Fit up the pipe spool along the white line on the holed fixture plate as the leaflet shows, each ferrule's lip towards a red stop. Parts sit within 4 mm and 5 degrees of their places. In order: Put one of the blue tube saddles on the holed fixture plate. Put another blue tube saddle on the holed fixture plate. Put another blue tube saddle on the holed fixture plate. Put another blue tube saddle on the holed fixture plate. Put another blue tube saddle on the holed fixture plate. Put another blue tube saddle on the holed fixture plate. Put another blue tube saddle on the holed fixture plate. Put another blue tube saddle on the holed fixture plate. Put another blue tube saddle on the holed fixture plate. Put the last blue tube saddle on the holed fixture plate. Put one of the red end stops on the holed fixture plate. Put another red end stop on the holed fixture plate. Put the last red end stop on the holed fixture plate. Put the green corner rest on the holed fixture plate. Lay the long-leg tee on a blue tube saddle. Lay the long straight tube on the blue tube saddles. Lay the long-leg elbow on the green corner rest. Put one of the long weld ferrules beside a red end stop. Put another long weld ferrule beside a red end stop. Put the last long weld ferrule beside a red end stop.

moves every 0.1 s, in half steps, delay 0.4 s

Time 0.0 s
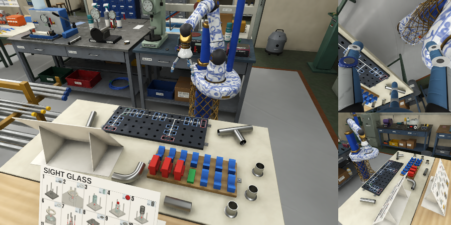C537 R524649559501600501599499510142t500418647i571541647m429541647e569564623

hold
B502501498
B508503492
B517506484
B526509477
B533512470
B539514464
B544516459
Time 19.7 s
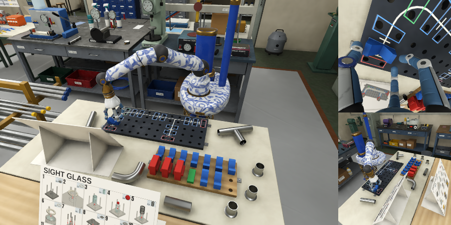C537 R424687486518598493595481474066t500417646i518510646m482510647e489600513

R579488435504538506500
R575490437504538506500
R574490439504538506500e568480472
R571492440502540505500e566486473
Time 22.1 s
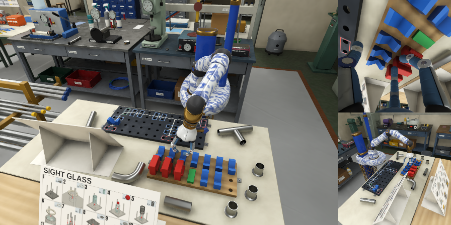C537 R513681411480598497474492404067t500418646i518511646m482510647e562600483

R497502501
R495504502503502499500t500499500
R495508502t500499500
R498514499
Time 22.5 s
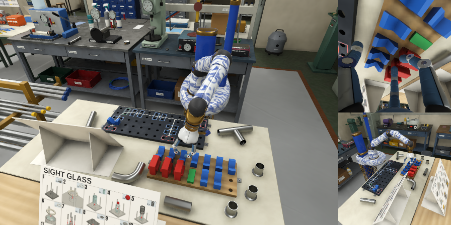C537 R513681410481598497474492404067t500418646i518511646m482510647e561600483

R500522500
R499528497
R497532496
R499532497
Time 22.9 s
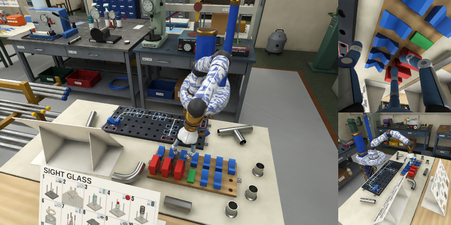C537 R513683410481598498474493404068t500416646i518511646m482510647e561601482

R499532497
R499530497
R499526497
R501518498
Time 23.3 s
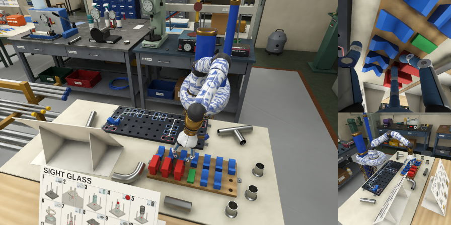C537 R512689410481598498473493404068t500416646i518511646m482510647e560604480

R501508498
hold
hold
Rt500505501i495497501m505498501
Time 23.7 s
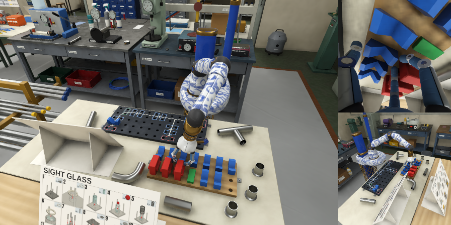C537 R512695409481598498473493404068t500416646i518511646m482510647e560607479

hold
Rt500506500
Rt500506500i495497499m506497499
Ri494497499m506496499
Rt500507500i495496500
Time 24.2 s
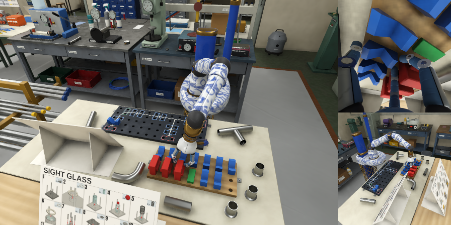C537 R512696409481598498473493404063t500419646i516510647m484509647e560607479

Rt500509500m505495499
Rt500510501i495494499m505493498
Rt500510503i494492497m506491497
Rt500509504i493490495m507489495
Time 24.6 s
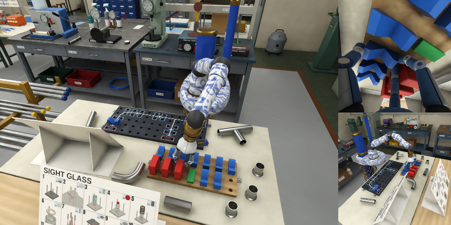C537 R512696409481598498473493404054t500423646i512508648m489508648e560607479

Rt500507504i495490495m506489495
hold
hold
R499490502
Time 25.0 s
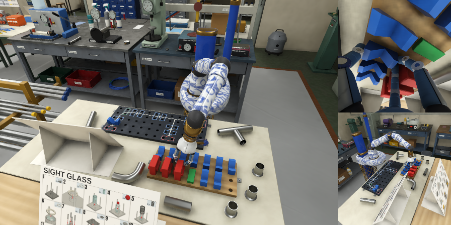C537 R512695409481598498473493404050t500425645i510507649m490507649e560607479

R499476502e507494504
R500460500
R502450501
R499448502
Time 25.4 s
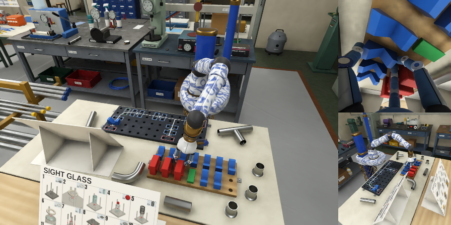C537 R512695409481598498473493404051t500422646i510505648m490505648e560607479

R499454502
R498470499
hold
hold
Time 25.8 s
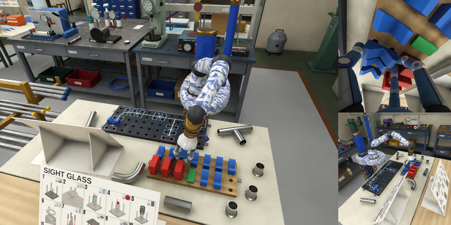C537 R513687409481598498474493404051t500422646i510505648m490505648e561603481

hold
R482484518500506500500
R462470534499514497500
R440468555499522497500
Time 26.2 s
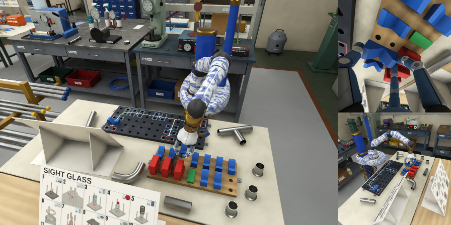C537 R512682409481598498473493404051t500422646i510505648m490505648e560602482

R426474570499528497500
R418480577499532497500
R415484578501534498500e473480513
R414488575501536498500e472488506
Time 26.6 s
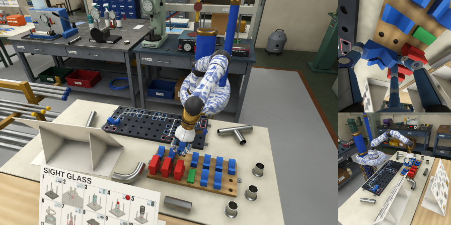C537 R507678414482598498467492406051t500422646i510505648m490505648e558597484

R414492575501538498500e466490505
R415494578501538498500e461492505
R415494578501538498500e459498501
R416496576501540498500
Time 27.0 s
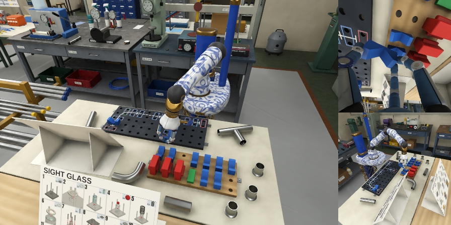C537 R490674430484599502446492416051t500422646i510505648m490505648e552592488

R415498573503540499500
R417500574502540501500
R417500574502538501500
R417502574502538501500
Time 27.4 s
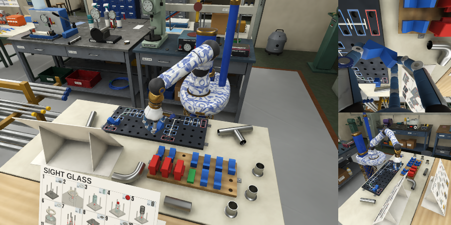C537 R472673447487599506424494435051t500422646i510505648m490505648e543590489

R417504574502540501500e443526498
R417504574503540504500
R414506575503538504500
R414508575503536504500
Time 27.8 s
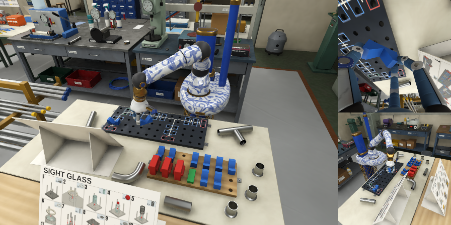C537 R454673463489599511409494460051t500422646i510505648m490505648e531593489

R414512575503536504500
R417514574503534504500
R416518576503532504500
R418528572503530504500e424548526
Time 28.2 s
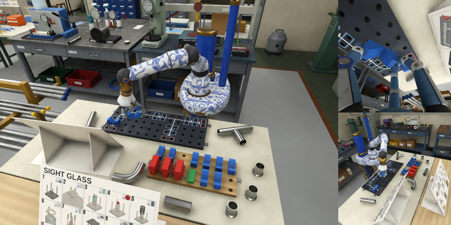C537 R436675479492598515401494488051t500422646i510505648m490505648e517599490

R426538565503528504500e428554526
R450550544502518505500e455546513
R477556522501508503500
R495536504499502502500
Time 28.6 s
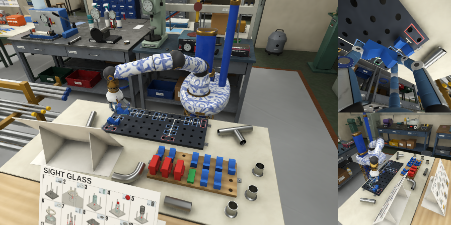C537 R418678495494598519401492512051t500422646i510505648m490505648e500608495

R498512499
hold
hold
hold
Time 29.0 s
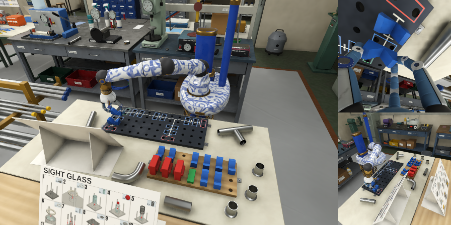C537 R409689503495598521403490524051t500422646i510505648m490505648e493616497

R500504500501500498500
R499508502502502496500
R499514502
R502514501
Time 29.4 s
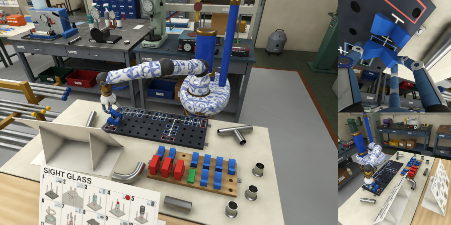C537 R409690503495598521403490524051t500422646i510505648m490505648e493616497

R502514501
R500514500
R500514500
R500512500
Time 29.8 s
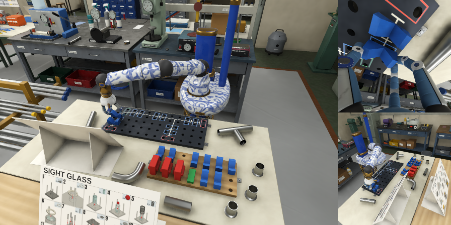C537 R409692503496598522404491525051t500422646i510505648m490505648e492618497

R500506500
hold
hold
Rt500502502i505503500m495503500
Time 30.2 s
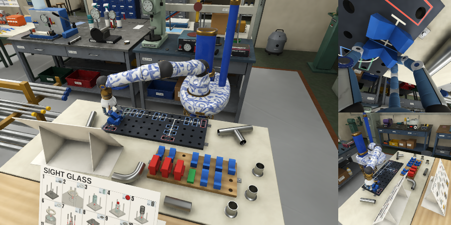C537 R409695503496598522404491525051t500422646i510505648m490505648e492619497

R500500500t500506504
Rt500507504
Rt500506503i505502499m495502499
Rt500500501i506501499m494501499
R497502501499500502500t500495499i507500500m494500500
